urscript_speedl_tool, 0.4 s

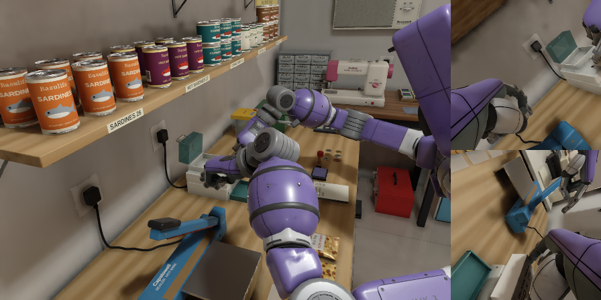R 28 444 851, -42 84 34, -51 9 -85, 48, tips 15 4 125, 15 88 126, 6 45 63, -10 43 55. L -36 414 616, -26 96 11, 76 27 -59, 0, tips 33 -78 95, 28 -110 122, 5 -40 64, -10 -38 59. Camera 587, -2 44 90, 100 5 0

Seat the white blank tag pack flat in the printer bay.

speedl(in_tool([-0.195, -0.006, 0.092, -0.33, -0.23, -0.14]), a=5) # right
rq_move(169) # right
set_thumb([0.000, 0.000, 0.000]) # right
set_index([0.000, 0.000, 0.000]) # right
set_middle([0.000, 0.000, 0.000]) # right
set_ring([0.000, 0.000, 0.000]) # right
speedl(in_tool([0.000, 0.000, 0.000, 0.00, 0.00, 0.00]), a=5) # left
rq_move(255) # left
set_thumb([0.000, 0.000, 0.000]) # left
set_index([0.000, 0.000, 0.000]) # left
set_middle([0.000, 0.000, 0.000]) # left
set_ring([0.000, 0.000, 0.000]) # left
